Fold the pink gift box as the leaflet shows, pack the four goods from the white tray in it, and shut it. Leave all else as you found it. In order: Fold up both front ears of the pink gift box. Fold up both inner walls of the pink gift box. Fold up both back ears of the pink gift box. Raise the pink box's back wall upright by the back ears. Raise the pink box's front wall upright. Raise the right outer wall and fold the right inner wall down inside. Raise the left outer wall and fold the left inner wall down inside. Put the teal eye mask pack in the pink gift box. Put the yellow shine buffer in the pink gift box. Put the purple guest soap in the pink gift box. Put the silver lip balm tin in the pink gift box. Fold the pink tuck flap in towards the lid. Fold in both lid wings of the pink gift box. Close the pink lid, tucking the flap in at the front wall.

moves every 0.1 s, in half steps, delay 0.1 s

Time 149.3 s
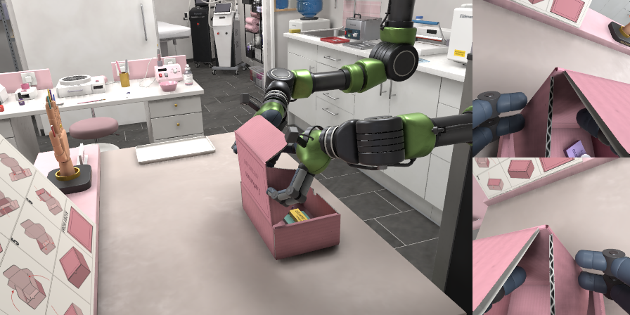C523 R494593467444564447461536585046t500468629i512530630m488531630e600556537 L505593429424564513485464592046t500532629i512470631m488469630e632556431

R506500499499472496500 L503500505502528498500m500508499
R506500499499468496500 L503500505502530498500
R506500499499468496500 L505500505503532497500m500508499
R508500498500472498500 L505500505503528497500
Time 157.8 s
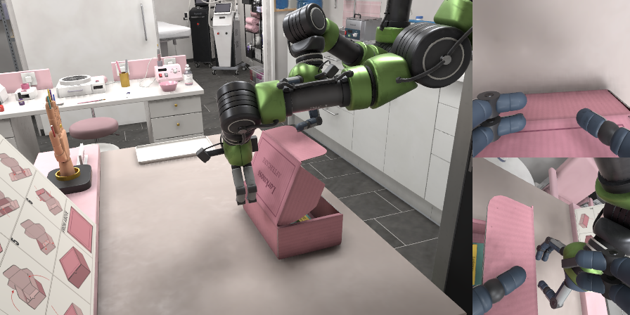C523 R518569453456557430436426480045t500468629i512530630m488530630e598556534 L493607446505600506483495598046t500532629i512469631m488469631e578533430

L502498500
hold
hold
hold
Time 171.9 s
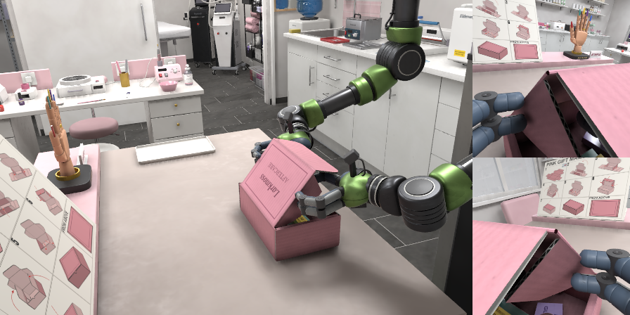C523 R509601470438513423422503563044t500468629i512533630m488525629e606556539 L521601434403512522522498598046t500532629i512467630m488471630e642556435

R518530498493496532500m500498501 L513528513486506530500i500509500m500509497
R518530498492498530500i500489500m500500501 L511528514488504527500m500506498
R516526497493498524500i500488499m500501501 L509526512491502525500i500511499m500504499
Rm500502501 L505514511495502513500m500502500
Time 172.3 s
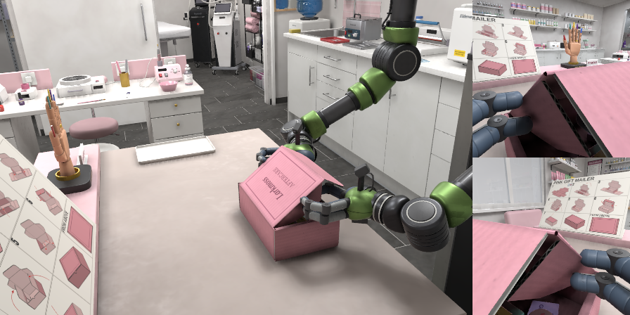C523 R512605471438496422423489562044t500468629i512534631m488525630e602556538 L524605435403495523523511597044t500532629i512466632m488476628e638556433

R503502493500498500500i500487498m500503501 L498500509500502500500i500512498m500501501
R498488492505498487500i500486498m500504501 L493486506505504487500i500513497m500499501
R494476493507498476500m500504501 L490476502509502477500i500514497m500498501
R492472493508498470500i500485497m500504501 L490470500512502471500m500497502
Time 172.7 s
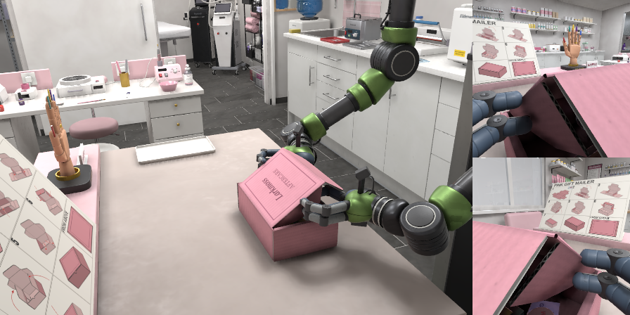C523 R511605471438498422422491562046t500468629i512534631m488527630e602556538 L523605435403497524523509597044t500532629i512466632m488476629e638556433

R490472494509500467500i500484497m500504502 L487470499513500468500i500515496m500496502
R490476494508502470500i500485496 L489474498512498471500i500515495m500496502
R492480493507502474500 L490478500509498477500i500515495m500496502
R497486495504500483500 L494484501507500484500i500514495m500497502
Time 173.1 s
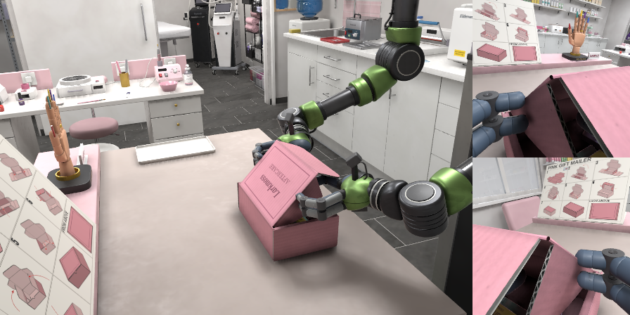C523 R508600471438515423423504563046t500468629i512529630m488532631e606556539 L521600434404515523522496597045t500532629i512469631m488470630e642556435

Lm500498502
hold
Ri500492498m500498500
R505500495i500493498m500497499 Lm500501499
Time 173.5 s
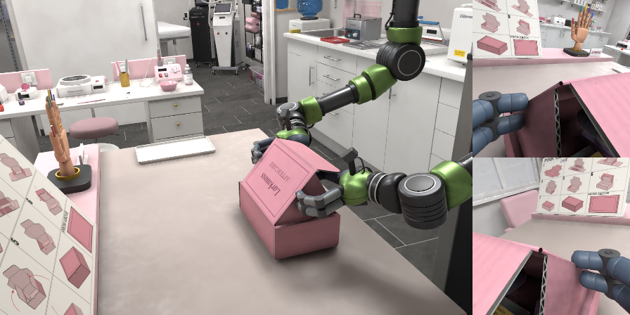C523 R508599471439519423423507563045t500468629i512526630m488534632e606556539 L521600433404518523522493597045t500532629i512471629m488468632e643556435

Ri500494498m500496499 Li500510498
Ri500495499
Ri500496499m500495499 Li500509498
R504502499i500497499 L500498502i500509499
R501502504i500498500m500494499 L502498498i500508499m500501499
R500500508i500499500m500493499 L503498493
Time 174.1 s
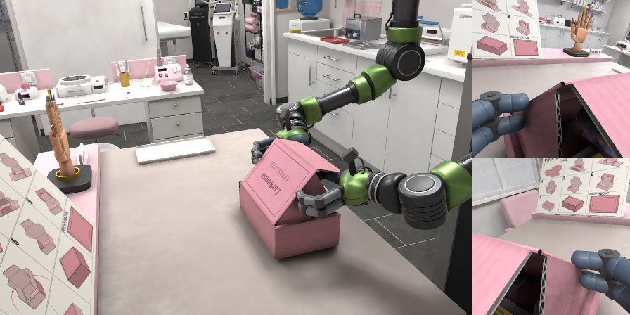C523 R508600471439519423423507563044t500468629i512526629m488533631e606556539 L521600433404518523522493597044t500532629i512473629m488469631e642556435

R499500513 L506498489i500505500
R497498515i500501500 L507498486i500502500
R499500515500504500500i500503501m500499500 L508502488500496500500i500499501
R502504510500510498500i500504501m500502500 L508508492502488498500i500494501
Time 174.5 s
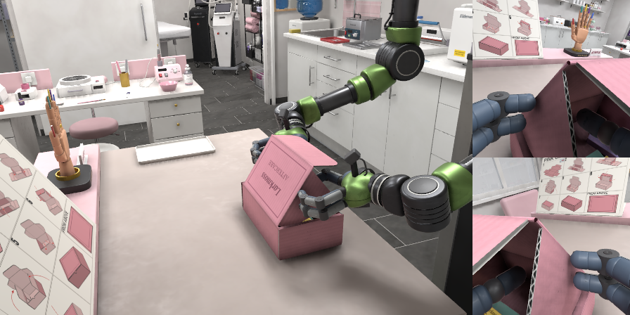C523 R507600473439519423423507563042t500468629i512526630m488527630e606556539 L521600431404518523522493597041t500532629i512477629m488470630e642556435

R507512505501518496500i500504501m500503501 L512516499501478494500i500493501
R511518504503528495500 L521522502502468489500i500494501m500500501
R522518507505530493500 L542522505503470487500
R534514515504528491500m500501500 L566512510505480485500
